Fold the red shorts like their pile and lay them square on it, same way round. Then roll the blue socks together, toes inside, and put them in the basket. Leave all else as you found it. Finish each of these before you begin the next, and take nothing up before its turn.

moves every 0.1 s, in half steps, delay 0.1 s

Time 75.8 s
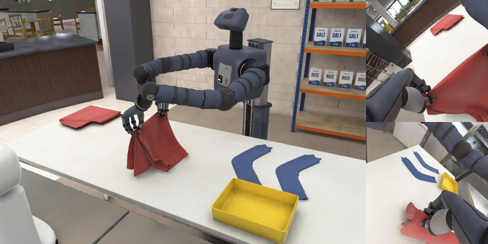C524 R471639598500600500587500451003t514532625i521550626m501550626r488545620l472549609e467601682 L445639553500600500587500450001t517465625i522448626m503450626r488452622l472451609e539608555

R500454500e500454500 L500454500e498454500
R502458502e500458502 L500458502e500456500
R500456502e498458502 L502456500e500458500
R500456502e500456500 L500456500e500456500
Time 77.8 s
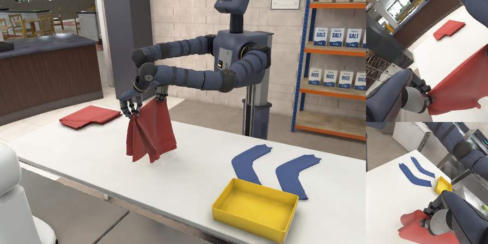C524 R471623598500600500587500451003t514532625i521550626m501550626r488545620l472549609e467583682 L445623553500600500587500450001t517465625i522448626m503450626r488452622l472451609e540591555

hold
hold
hold
hold
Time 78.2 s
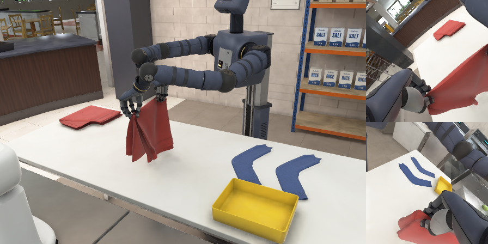C524 R471623598500600500587500451003t514532625i521550626m501550626r488545620l472549609e467583682 L445623553500600500587500450001t517465625i522448626m503450626r488452622l472451609e540591555

hold
hold
hold
hold
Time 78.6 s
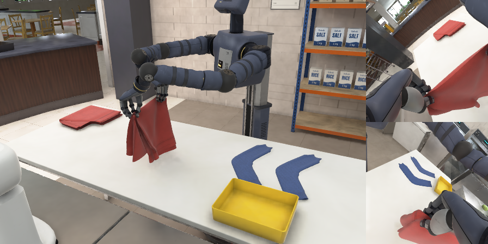C524 R471623598500600500587500451003t514532625i521550626m501550626r488545620l472549609e467583682 L445623553500600500587500450001t517465625i522448626m503450626r488452622l472451609e540590555

hold
hold
hold
R514498498500502500500 L512498501
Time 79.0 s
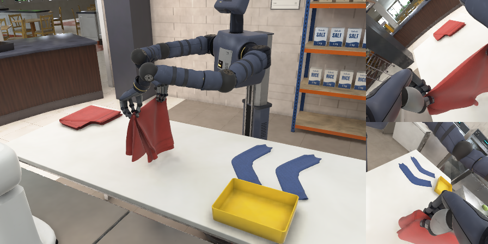C524 R471623598500600500587500451003t514532625i521550626m501550626r488545620l472549609e467583682 L445623553500600500587500450001t517465625i522448626m503450626r488452622l472451609e540590555

R528498497 L524498499500502500500
R538496496500502500500 L536496496
R544496495500504502500 L542496495500502500500
R551496492 L548498495500504500500
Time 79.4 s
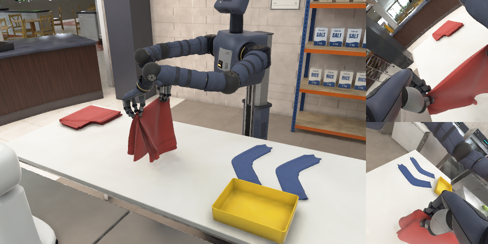C524 R477622597500600500586500449003t514532625i521550626m501550626r488545620l472549609e466584683 L450622552500600500586500450001t517465625i522448626m503450626r488452622l472451609e546592550

R556496494500504500500 L550496496
R559496491 L554496496500504498500
R563496491500504500500 L558496496500504498500
R569496490500506500500e504492496 L562496493500504500500
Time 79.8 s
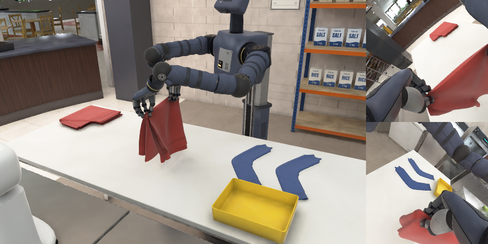C524 R489622595500600500585500447003t514532625i521550626m501550626r488545620l472549609e467584682 L461622551500600500585500447001t517465625i522448626m503450626r488452622l472451609e557594545

R571496490e503488494 L564496493502506500500
R573496490500504500500 L566496495502506500500
R573496490500504500500e509484487 L566498495500504498500
R571494490498506500500e510470483 L566496495500504498500
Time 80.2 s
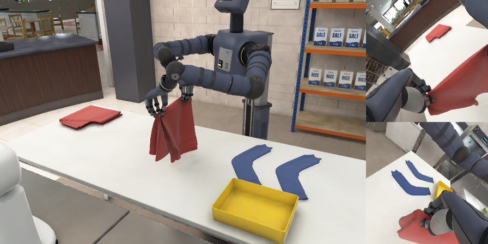C524 R506621592500600501583501444003t514532625i521550626m501550626r488545620l472549609e468581680 L477621549500600500583500444001t517465625i522448626m503450626r488452622l472451609e570594541

R573496490e512468485 L566496495500506500500
R574498492500504498500 L566498495502506500500
R571494490500506498500 L564494493502504500500
R567496490500506500500 L562494493500504500500
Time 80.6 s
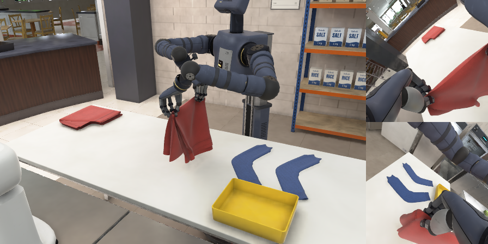C524 R520621590500600500581500441003t514532625i521550626m501551626r488544620l472549609e472576675 L489621548500600500581500441001t517465625i522448626m503450626r488452622l472451609e584594539

R563496491 L560496495500504500500
R562496493500504500500 L556496496500504498500
R557496492e520482478 L552496494500504498500e548482501
R551496492498504500500 L546496495502504500500
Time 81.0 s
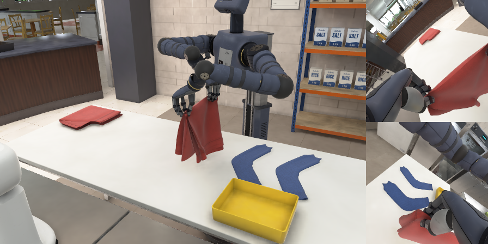C524 R535620588500600500579500439003t514532625i521550626m501551626r488544620l472549609e476573669 L503620547500600499579500439001t517465625i522448626m503450626r488452622l472451609e596592539

R546498495 L540498496502504500500
R538498496500502500500 L534498498
R530498497 L528496499
R518498498500502500500 L516498500500502500500
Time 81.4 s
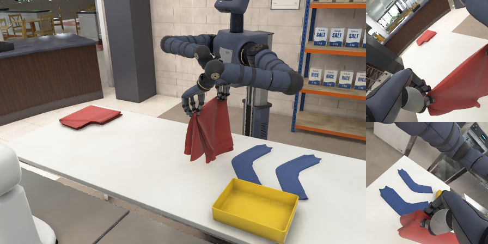C524 R543620586500600500578500438003t514532625i521550626m501551626r488545620l472549609e480571666 L510620546500600500578500437001t517465625i522448626m503450626r488452622l472451609e603589540

hold
hold
hold
hold
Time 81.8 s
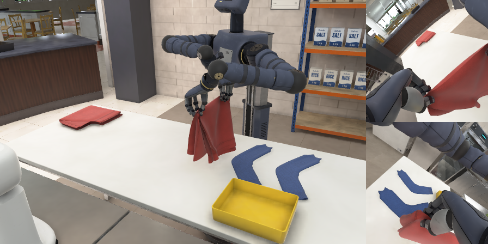C524 R545620586500600500578500437003t514532625i521550626m501551626r488544620l472549609e480571665 L512620546500600500577500437001t517465625i522448626m503450626r488452622l472451609e604589540

L500498500
hold
hold
hold
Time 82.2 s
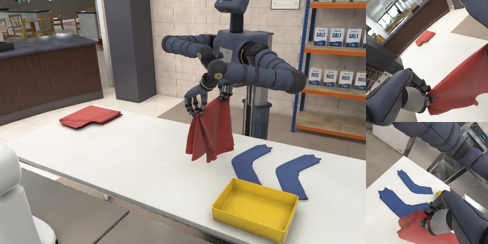C524 R545620586500600500578500437003t514532625i521550626m501551626r488545620l472549609e480571665 L512620546500600500577500437001t517465625i522448626m503450626r488452622l472451609e604589540

hold
hold
B500500496
B500500489
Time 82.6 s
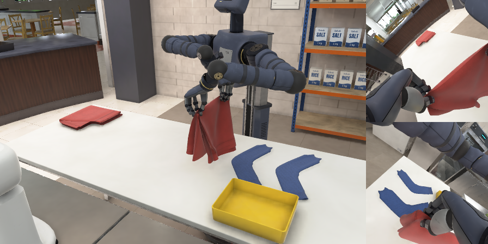C524 R545620586500600500578500437003t514532625i521550626m501551626r488545620l472549609e480571666 L511620546500600500577500437001t517465625i522448626m503450626r488452622l472451609e603589540

B500500479
B500500470
B500500462
R498498504 L496498502 B500500454
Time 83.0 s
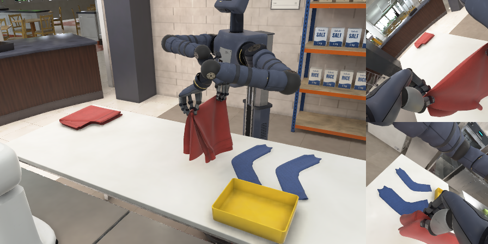C524 R538620589500600500573500432003t513532625i521550626m501551626r488545620l472549609e480571674 L502620551500600500573501432001t517465625i522448626m503450626r488452622l472451609e592589539

R498498502 B500500447
R498498502 L498498502 B500500441
B500500435
R500498504500502500500 B500500429
